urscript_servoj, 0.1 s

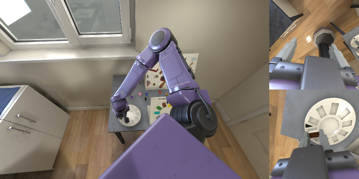R joints 113 33 34 126 67 52 -103, 353 -161 68, 0 0 -100, -6 -100 0, 29. L joints 170 -4 -13 99 31 -85 10, 468 311 437, 0 0 -100, 0 -100 0, 94. Torso joints 789. Base. Head -42 54. Camera 104 -49 736, 44 -39 -81, -67 -74 0
servoj([1.9682, 0.5689, 0.5905, 2.1910, 1.1715, 0.8998, -1.7934]) # right
rq_move(176) # right
servoj([2.9602, -0.0698, -0.2283, 1.7344, 0.5415, -1.4799, 0.1788]) # left
rq_move(0) # left
set_torso([0.789])
set_base([0.000, 0.000, 0.0000])
set_head([-0.7314, 0.9424])

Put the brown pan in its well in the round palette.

servoj([1.9080, 0.5279, 0.5844, 2.1744, 1.1043, 0.8707, -1.7464]) # right
rq_move(187) # right
servoj([2.9611, -0.0702, -0.2279, 1.7354, 0.5419, -1.4797, 0.1790]) # left
set_base([0.000, 0.000, 0.0003])
set_head([-0.7303, 0.9424])
